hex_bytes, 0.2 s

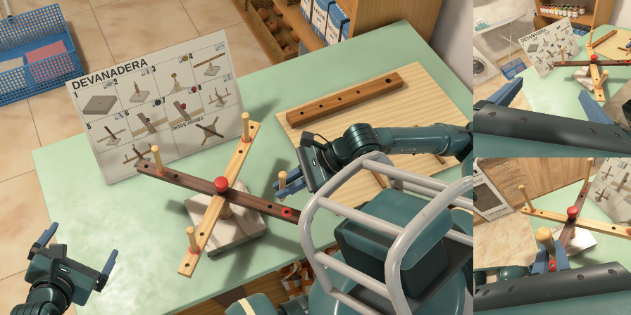R 56 1071 637, -78 61 -16, -20 0 98, 13. L -322 956 460, 10 48 87, 88 36 -31, 110. Base. Camera 1291, -3 83 56, 100 4 0

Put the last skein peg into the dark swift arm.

7A079B803800800800FEF800800800800800800000800800800
